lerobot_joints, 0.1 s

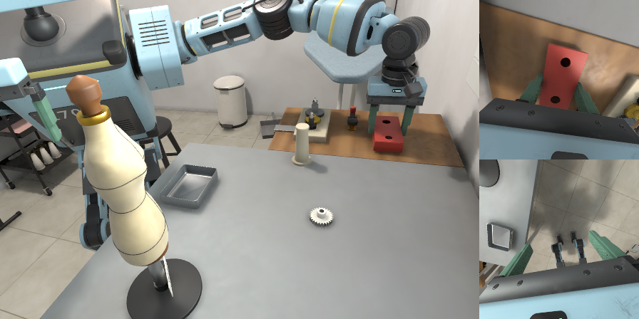R joints 152 10 -90 81 -65 98 -106, 498 5 192, 0 0 -100, 0 -100 0, 110. L joints -11 114 18 47 123 -80 -64, 454 739 29, -1 1 -100, -51 -86 0, 59. Torso joints 261. Base. Camera 1003 283 410, -82 14 -56, 23 97 -10
{"right_j1.pos": 152.3, "right_j2.pos": 9.5, "right_j3.pos": -90.0, "right_j4.pos": 81.3, "right_j5.pos": -64.8, "right_j6.pos": 98.0, "right_j7.pos": -106.4, "right_grip.pos": 100, "left_j1.pos": -10.9, "left_j2.pos": 114.1, "left_j3.pos": 17.8, "left_j4.pos": 47.0, "left_j5.pos": 123.1, "left_j6.pos": -80.1, "left_j7.pos": -63.5, "left_grip.pos": 54, "t1.pos": 260.8, "forward.pos": 0.0, "left.pos": 0.0, "turn_left.pos": 0.0}

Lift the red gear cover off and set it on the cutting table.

{"right_j1.pos": 152.2, "right_j2.pos": 9.6, "right_j3.pos": -90.0, "right_j4.pos": 81.3, "right_j5.pos": -64.8, "right_j6.pos": 98.0, "right_j7.pos": -106.4, "right_grip.pos": 100, "left_j1.pos": -11.5, "left_j2.pos": 114.0, "left_j3.pos": 18.0, "left_j4.pos": 47.0, "left_j5.pos": 123.2, "left_j6.pos": -79.7, "left_j7.pos": -63.5, "left_grip.pos": 50, "t1.pos": 260.8, "forward.pos": -0.1, "left.pos": 0.1, "turn_left.pos": 0.0}
